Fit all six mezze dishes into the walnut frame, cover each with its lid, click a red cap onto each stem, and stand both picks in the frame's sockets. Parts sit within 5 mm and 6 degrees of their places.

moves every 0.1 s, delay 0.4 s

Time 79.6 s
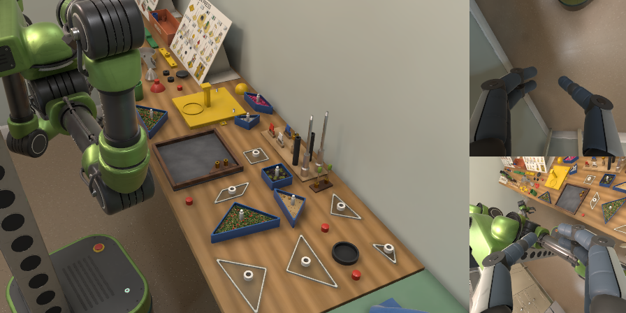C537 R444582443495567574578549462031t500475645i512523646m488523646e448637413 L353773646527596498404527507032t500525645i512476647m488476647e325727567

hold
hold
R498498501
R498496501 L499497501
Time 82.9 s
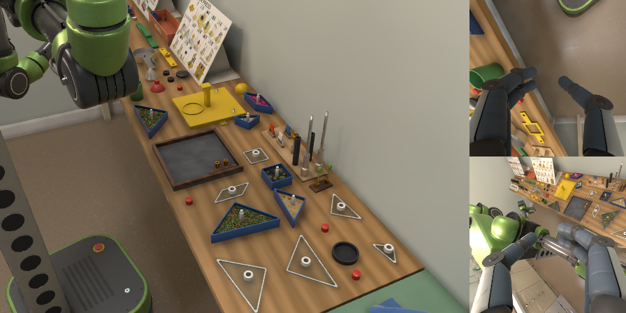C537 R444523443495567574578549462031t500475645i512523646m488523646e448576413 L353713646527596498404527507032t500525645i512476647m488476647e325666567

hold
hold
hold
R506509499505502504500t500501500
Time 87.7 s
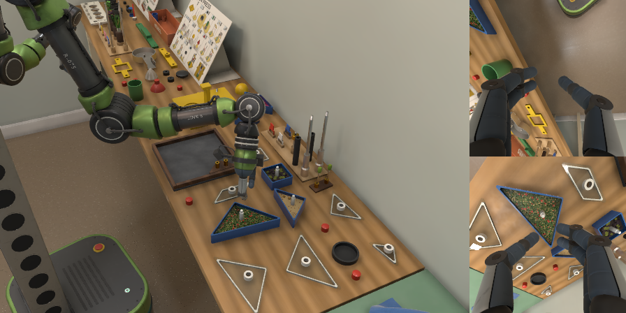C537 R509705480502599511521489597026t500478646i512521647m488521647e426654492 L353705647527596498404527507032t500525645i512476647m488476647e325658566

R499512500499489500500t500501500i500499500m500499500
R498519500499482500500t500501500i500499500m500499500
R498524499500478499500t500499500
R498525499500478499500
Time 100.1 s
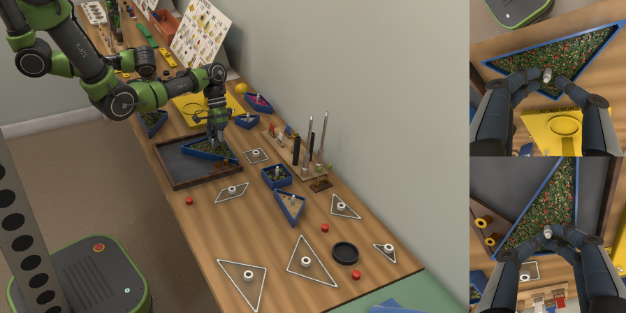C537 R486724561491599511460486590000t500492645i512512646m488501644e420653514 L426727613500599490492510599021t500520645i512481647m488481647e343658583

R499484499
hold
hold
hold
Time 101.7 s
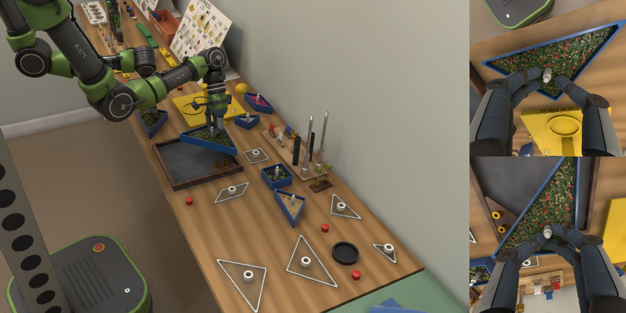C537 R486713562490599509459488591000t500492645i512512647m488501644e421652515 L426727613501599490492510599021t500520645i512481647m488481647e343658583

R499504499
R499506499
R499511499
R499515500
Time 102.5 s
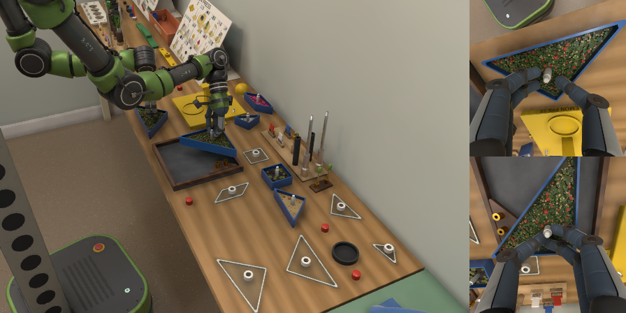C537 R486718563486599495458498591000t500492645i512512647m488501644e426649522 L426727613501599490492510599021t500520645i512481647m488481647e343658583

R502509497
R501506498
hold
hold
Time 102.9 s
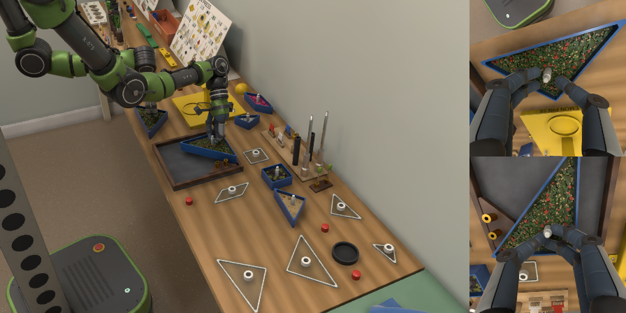C537 R486724563486599495458499591000t500492645i512512647m488501644e426648522 L426727613501599490492510599021t500520645i512481647m488481647e343658583

R499499500
hold
hold
Rt500505498i500493498m500499500 Lt500495500i500505500m500505500
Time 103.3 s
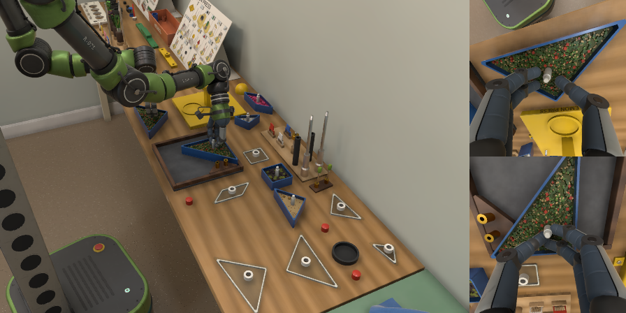C537 R487727563486599495458498591000t500492645i512512647m488501644e427648523 L426727613501599490492510599021t500520645i512481647m488481647e343658583

Rt500501500i500500501m500500501
Rt500498500i500501500m500502500 Lt500495500i500505500m500505500
R499498499t500497500i500503500m500503500 Lt500495500i500505500m500505500
R499487499t500496499i500503499m500504499 Lt500495500i500505500m500505500
R501474496500499500500t500491500i500508499m500511501 Lt500495500i500501500m500505500
R510467487501495500500t500489500i500509500m500515502 Lt500495500m500505500
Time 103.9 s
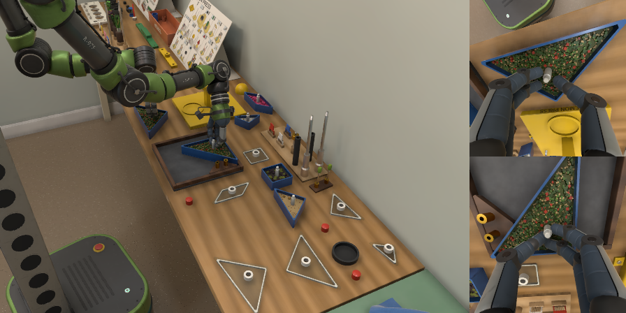C537 R487727563487599495458498591000t500491646i512513648m488502644e427648523 L426727613501599490492510599013t500515646i512486647m488486647e343658583

R520469475501491499500i500505500m500514502 Lt500500499m500505500
R533479462502486499500m500509502 Lt500498499i500502499m500501499
R542489451503482498500m500505501 L499499499t500494497i500507497m500503498
R549496444503480498500 L499498499t500489496i500510497m500505497
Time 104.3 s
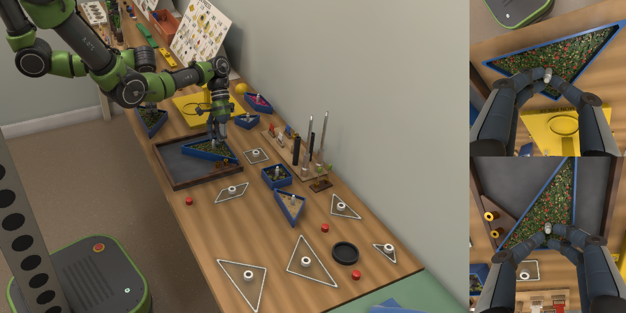C537 R488720562487599496457498590015t500483646i512520647m488511645e426649521 L426727613501599490492510599005t500511646i512487647m488491647e343658583

R550498442504479498500 L499497499t500487494i500512495m500508496
R551498441504479498500 L499494500
R551498441504478498500m500501500 L499491500t500494497i500510496m500501499
R551498441504478498500 L499482500t500498499i500508497m500497501
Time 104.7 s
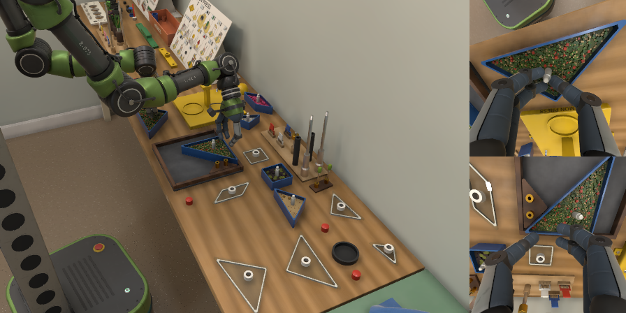C537 R499715549488599497443496582025t500478646i512522647m488520646e426651515 L426727613501599490492510599002t500510645i512487647m488494645e343658583

R551499442504478498500 L499472500
R551499442504479498500 L500456499500501500500
R551499442504479498500 L502446497500503500500t500495499i500509497m500500501
R550501444504480499500 L508450489500510501500t500494498i500510497m500502500
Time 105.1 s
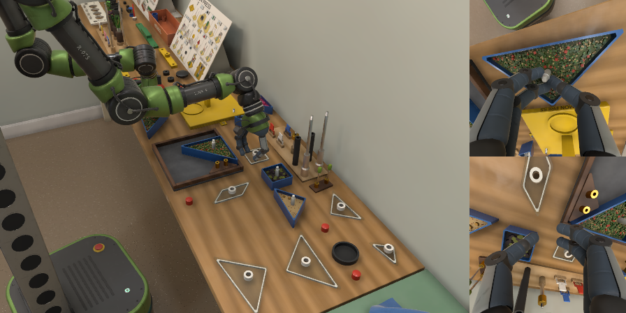C537 R519714527490599499422492562026t500478646i512522647m488521646e431651506 L426724613501599490492510599000t500508644i512487647m488497644e343658583

R546504448503481499500 L514463481499517502500t500492497i500511496m500503499
R534511461503486499500 L521479474499524503500t500491496i500512495m500504498
R521517475502491499500 L525489470499528503500t500490495i500513494
R509514489 L526497468500530503500m500503498
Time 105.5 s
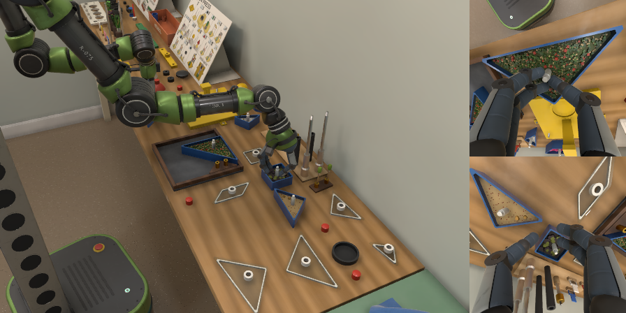C537 R535715510490600501410491543026t500478646i512522647m488521646e438648501 L427710613501600490494510599000t500509645i512487647m488496645e342658583

R502507497500498499500 L526499467500531502500i500514494m500503499
L526500466500532502500
R498499500 L526499466500532502500
L526500465500532502500
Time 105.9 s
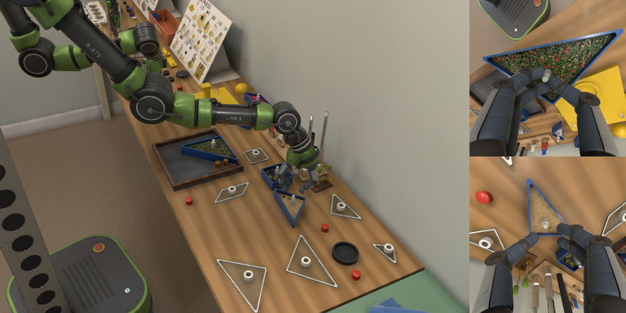C537 R546720496489599503404489527026t500478646i512522647m488521646e451641495 L435703602493599491526511596000t500508644i512487647m488498644e348657582

L527500465500531502500
L527500465501531502500
L527500466501531502500
L526500466501531502500
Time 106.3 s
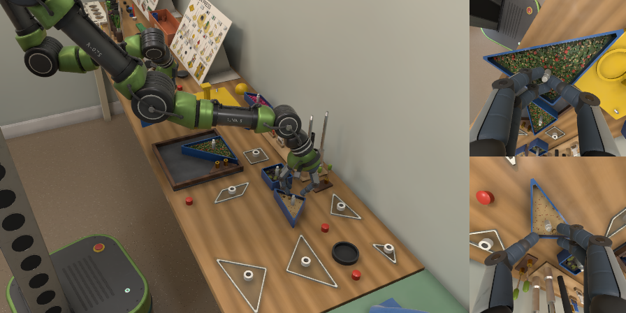C537 R547720496490599502404490527026t500478646i512522647m488521646e451641495 L444704591487599495560512579000t500507644i512487647m488498644e355655580

L526501466501531502500
L525506468502530501500
L522512471502527501500
L515518478501520500500
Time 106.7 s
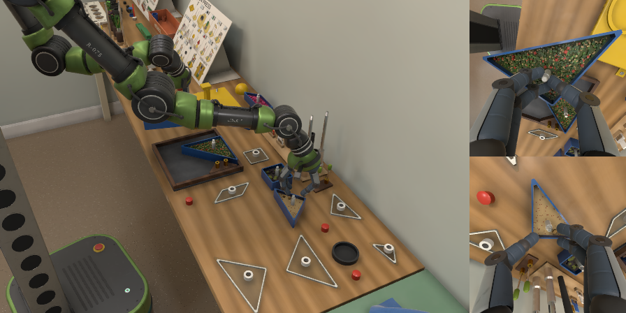C537 R547720496490599502404490527026t500478646i512522647m488521646e451641495 L453704580483599501582513556000t500507644i512487647m488498644e360654578

L508521487500512500500
L503516494t500492497i500515494
hold
hold
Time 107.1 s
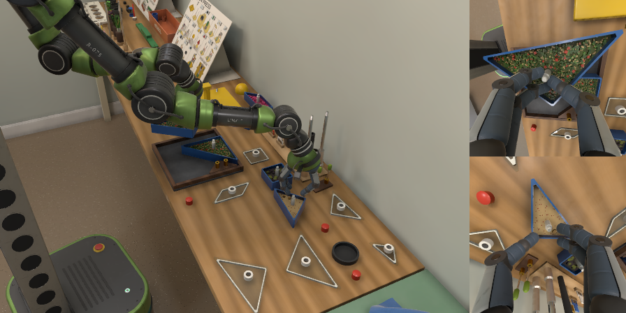C537 R547720496490599502404490527026t500478646i512522647m488521646e451641495 L462708569483598510596515522000t500507644i512487647m488498644e369650573

hold
hold
hold
hold
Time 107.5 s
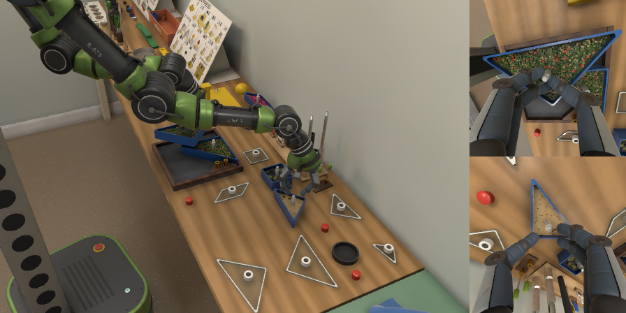C537 R547720496490599502404490527026t500478646i512522647m488521646e451641495 L464713567483598510597515518000t500508645i512487647m488499644e370649573

L499498501
hold
hold
hold
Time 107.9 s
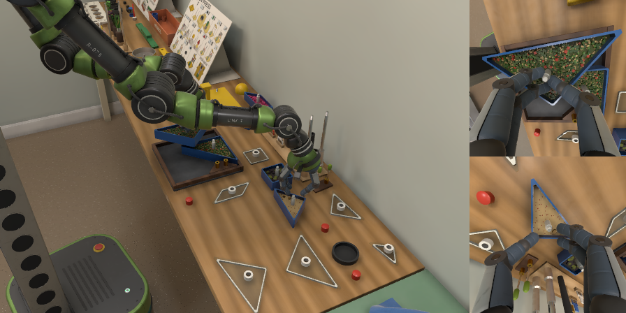C537 R547720496490599502404490527026t500478646i512522647m488521646e451641495 L464713567483598510597515518000t500508645i512487647m488499644e370649573

R498502502t500501500 L499500501501502499500
R497506503t500504499i500497499m500498499 L499502502501503498500t500491496i500515493m500503499
R497509503501500500500t500502500i500497500m500498500 L499506502
R497511501t500504499i500497499m500497500 L498508501
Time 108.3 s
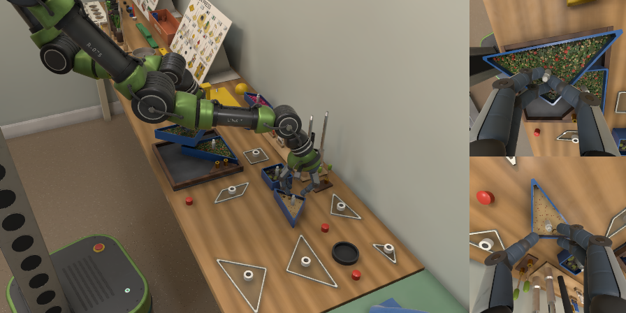C537 R547720496490599502404490527026t500478646i512522647m488521646e451641495 L464713567483598510597515518000t500508645i512487647m488499644e370649573

R498512500t500500501i500499500m500499500 L498512500500500499500
R498512500t500499500 L499515500
R499507500 L499518500
Rm500500501 L499519500
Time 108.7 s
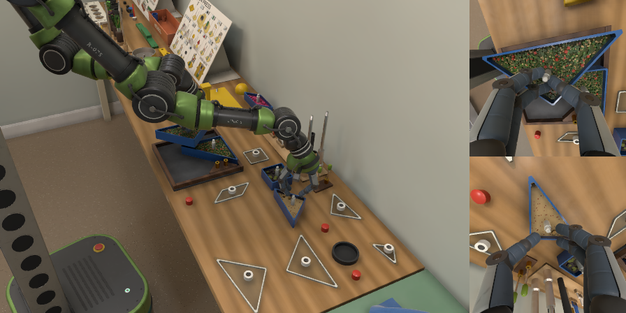C537 R546723497490599503404490527022t500480645i512519646m488520646e452641495 L464714568485598512598513515000t500508645i512487647m488499644e369650573

R499500500 L498520502
L500518503t500493498
L499519503t500490496i500514495
L499520502
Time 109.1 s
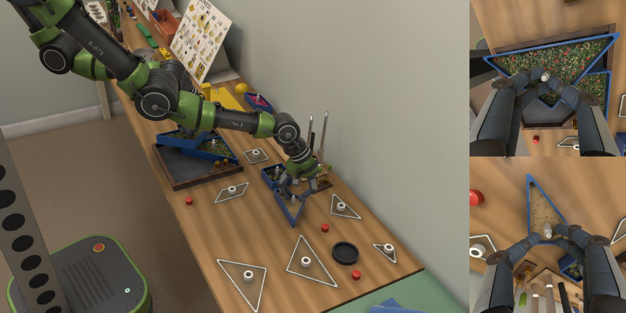C537 R546727497490599503404490527022t500480645i512519646m488519646e454639495 L464719568486598512598512516000t500507644i512486647m488499644e370649573

L498520502
hold
hold
hold
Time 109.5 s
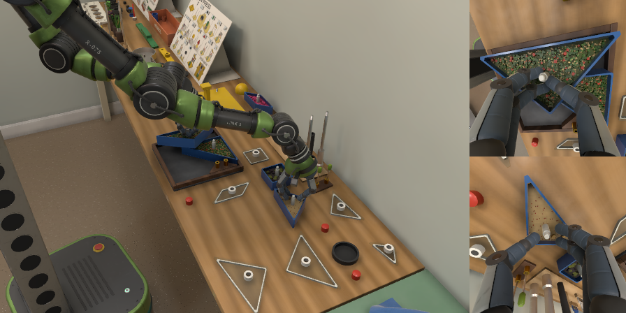C537 R545726497490599503404490527022t500480645i512519646m488519647e454639495 L465720568487599511598511515000t500504643i512484647m488496642e371649573

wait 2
R502501501
R504502501
hold
R504502501
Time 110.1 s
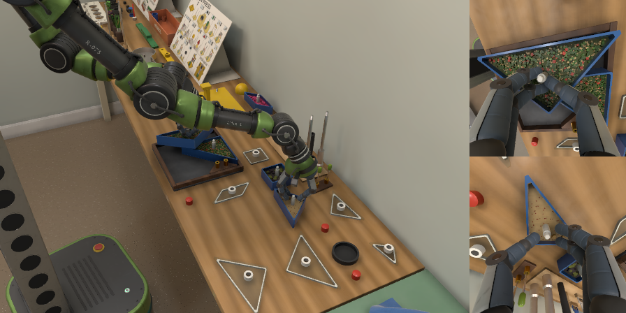C537 R545726497490599503404490527022t500480645i512519646m488519647e454639495 L465720568487599510598512515000t500503642i512484648m488495642e372649573

hold
R502501501
hold
hold
L496512502
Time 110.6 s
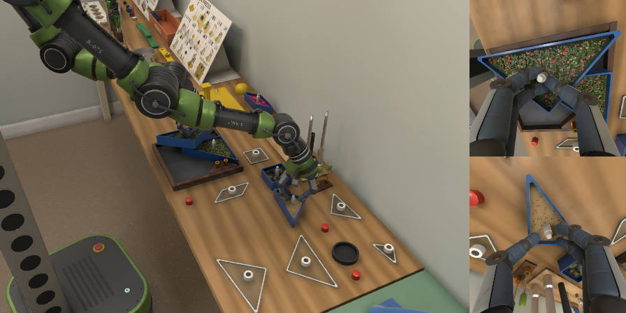C537 R546727497490599503404490527022t500480645i512519646m488519647e455638495 L465720568487599510598512515000t500503642i512484648m488495642e372649573

L496504502
L496495502
L497486501
L497479501
L497475500
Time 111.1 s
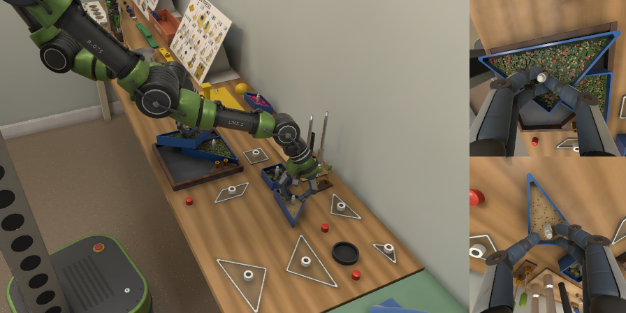C537 R546727497490599503404490527022t500480645i512519646m488519647e455638495 L465720569487599510598512515000t500504643i512484648m488496642e371649573

L496481500
hold
L499496500
hold
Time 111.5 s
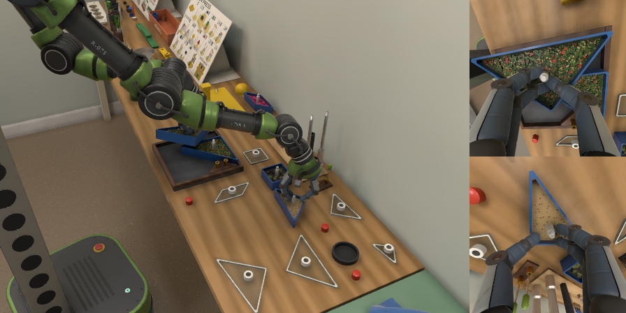C537 R547727497490599503404490527022t500480645i512519646m488519647e455639495 L465715569486598511598512515000t500505644i512485648m488498644e369650574

hold
L499500499506501499500
L499501497511501498500
L499505495515501497500
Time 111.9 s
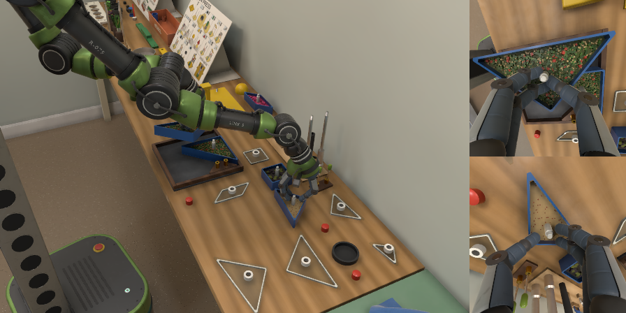C537 R547727497490599503404490527022t500480645i512519646m488519647e455638495 L464712569486598511598512516000t500505644i512485648m488498644e369650574

L500509496515501497500
L500509497
L499507499505500499500
L499505501502500499500
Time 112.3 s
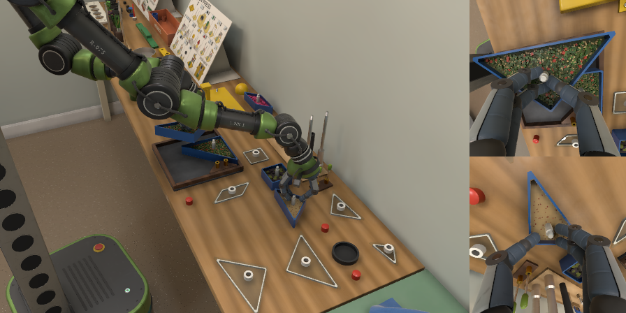C537 R547727497490599503404490527022t500480645i512519646m488519647e455638495 L464713569487597519598510516000t500505644i512485648m488498644e369650573

L498507501t500490495i500514495
L498511500
L498515499
L499517499
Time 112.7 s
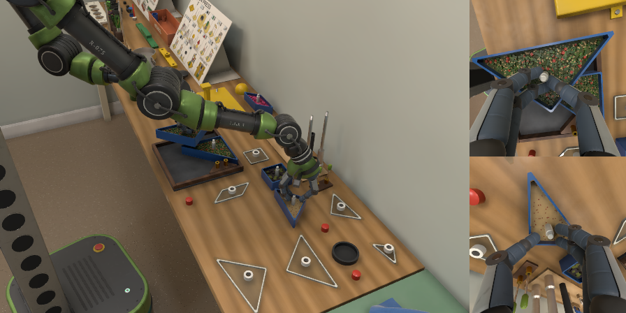C537 R547727497490599503404490527022t500480645i512519646m488519647e455638495 L465716568489595530599506516000t500505644i512485648m488498644e370649570

L499519500
L498523503t500491496i500516494
L497526505
L497528505
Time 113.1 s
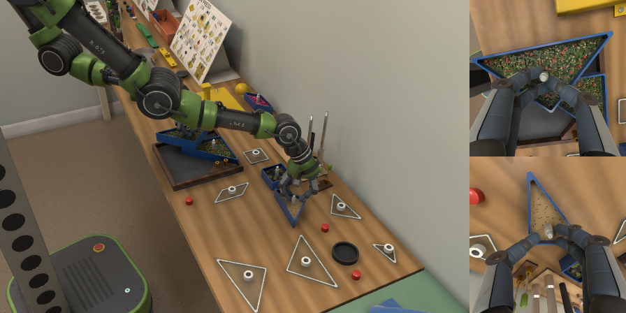C537 R547727497490599503404490527022t500480645i512519646m488519647e455638495 L465719568490595531599505516000t500505644i512485648m488498643e371649569

L496529505
hold
L503501501500500500500
R503503501
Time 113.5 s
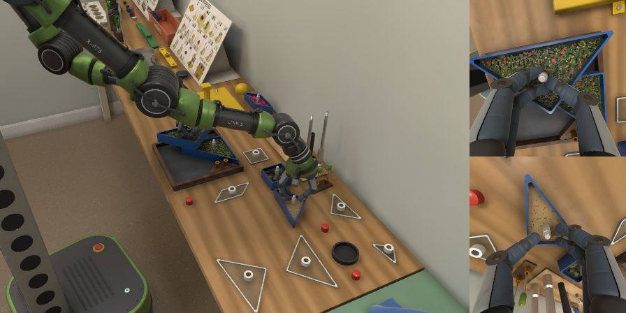C537 R546727497491599503404490527022t500480645i512519646m488519647e455637495 L466720568491595530599504515000t500503642i512484648m488498641e372648569

hold
hold
hold
hold
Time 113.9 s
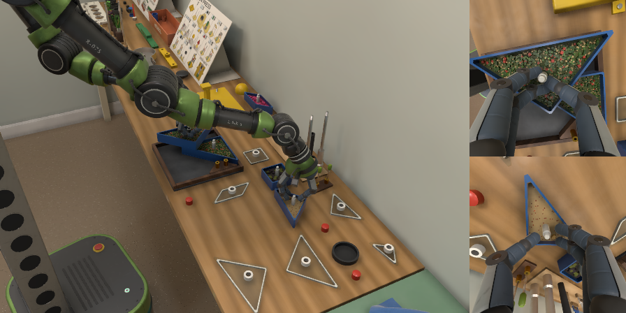C537 R546727497490599503404490527022t500480645i512519646m488519647e455638495 L466720568492595530599504515000t500503643i512483648m488498642e373648569

L495502501
L496501502i500514494m500501500
L497501502t500492496
L497497501t500493496
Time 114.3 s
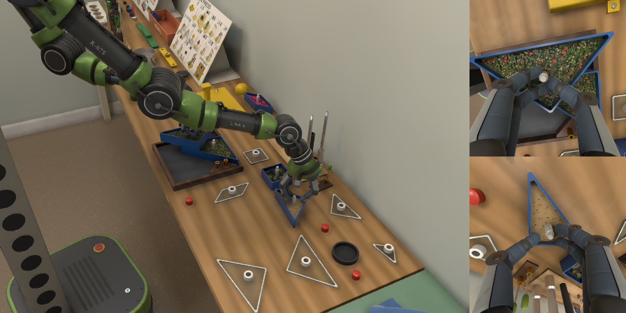C537 R547727497490599503404490527022t500480645i512519646m488519647e455638495 L468719568492595530599503515000t500505644i512484648m488500642e372648569

L497490501t500491496m500502500
L497484501
L499480500
L499484500
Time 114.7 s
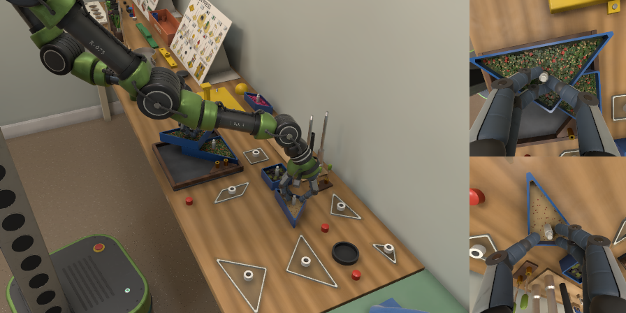C537 R547728497490599503404490527022t500480645i512519646m488519647e455638495 L468719568492595530599504515000t500505644i512484648m488499643e372648569

L499490500
hold
hold
hold
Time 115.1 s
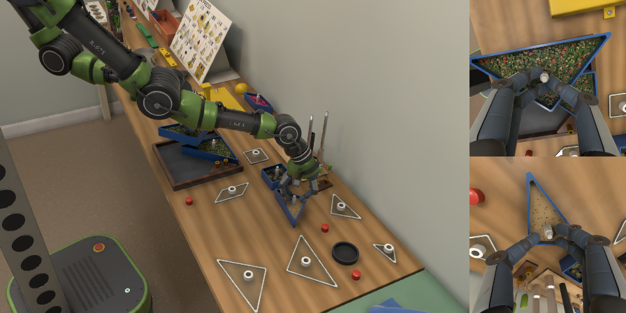C537 R547727497490599503404490527022t500480645i512519646m488519647e455638495 L467714568492595530599504515000t500505644i512485648m488499644e371649570

L496499499500500498500
L493500499500500496500
L491504498500500494500
L490508498499500494500
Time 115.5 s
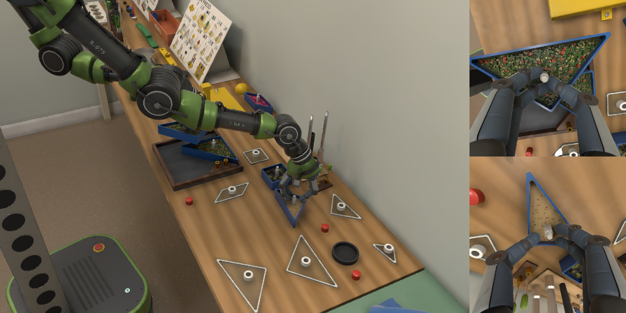C537 R547728497490599503404490527022t500480645i512519646m488519647e455638495 L467713568492595530599504515000t500505644i512485648m488499644e371649570

L493508499
L495506500
L498505500t500490495i500514495m500503499
L499506500
